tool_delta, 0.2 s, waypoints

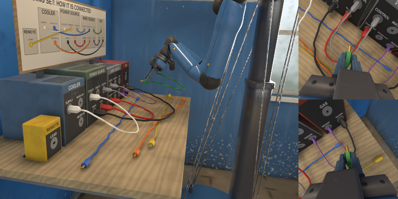R 44 233 1565, -41 87 29, 57 -1 83, 19. L 2 234 1280, -53 84 -12, -27 -3 96, 19. Base. Camera 427, 1 26 97, 100 -5 0

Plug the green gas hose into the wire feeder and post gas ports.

R519496517506500490481 L501550509493499512481 B500500500
